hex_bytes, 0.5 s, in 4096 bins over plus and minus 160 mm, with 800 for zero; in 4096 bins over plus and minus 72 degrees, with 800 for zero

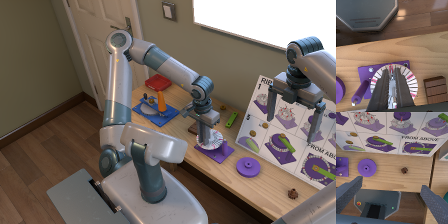R 304 669 689, 0 100 0, 64 0 -77, 128. L 47 878 866, 0 100 0, -70 0 71, 13. Camera 944, -7 63 77, 99 11 0

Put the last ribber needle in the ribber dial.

8007FF8008008008000007B08FF69C8047FF8B3E5B
